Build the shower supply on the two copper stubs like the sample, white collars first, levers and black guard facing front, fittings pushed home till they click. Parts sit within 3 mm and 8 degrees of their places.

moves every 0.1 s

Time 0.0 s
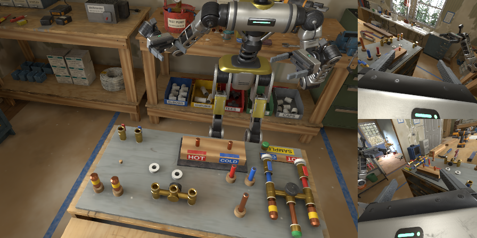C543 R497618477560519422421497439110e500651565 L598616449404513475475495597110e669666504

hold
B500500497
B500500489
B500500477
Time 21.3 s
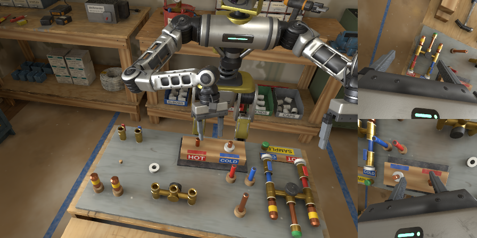C543 R528653391508594467403501478060e460622438 L614622353499593464400500502110e655610417

R450506489500514501500
R450506489500514501500
R450506489500514500500
R449506490500514500500
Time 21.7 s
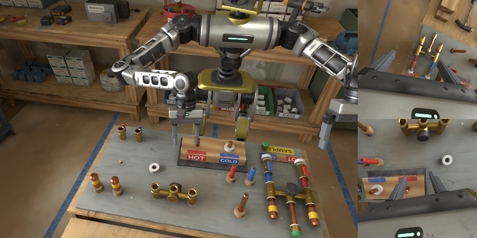C543 R506656386501594466400500499060e450620448 L614622353499593464400500502110e655610417

R450507490500513500500
R453513489500512500500
R458521488500511501500
R469530489500509501500
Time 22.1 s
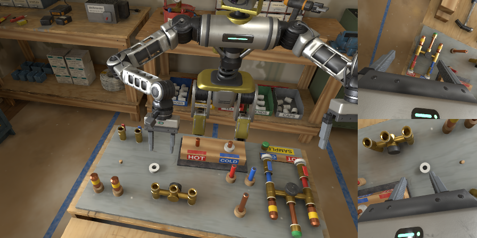C543 R485662381494594467402500517060e444619456 L614622353499593464400500502110e655610417

R480534491500505500500
R491528494500502500500
R497519496
R500509498
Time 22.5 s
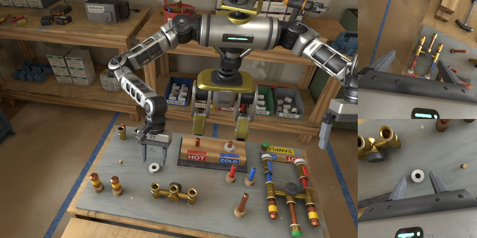C543 R479674378493594467402500522060e445623457 L614622353499593464400500502110e655610417

hold
hold
hold
R500506499
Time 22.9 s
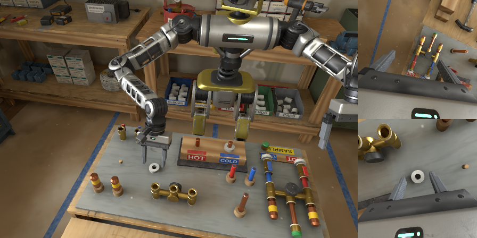C543 R480675378493594467402500522060e445623457 L614622353499593464400500502110e655610417

R500512499
R500515498
R500513498
R500508499
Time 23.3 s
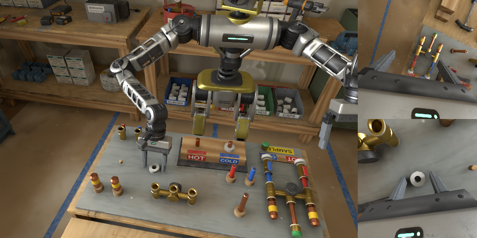C543 R480681377493594467402500522060e446625457 L614622353499593464400500502110e655610417

hold
hold
hold
R500500500499500500460
R499500500499500500460
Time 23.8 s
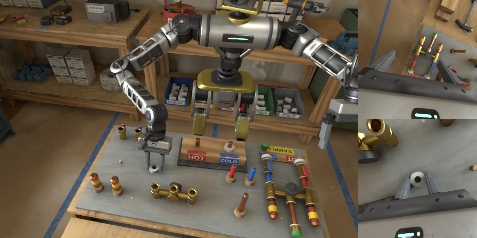C543 R480681377493594466402500522036e446626457 L614622353499593464400500502110e655610417

R499500500500500500461
hold
hold
hold
R500496500
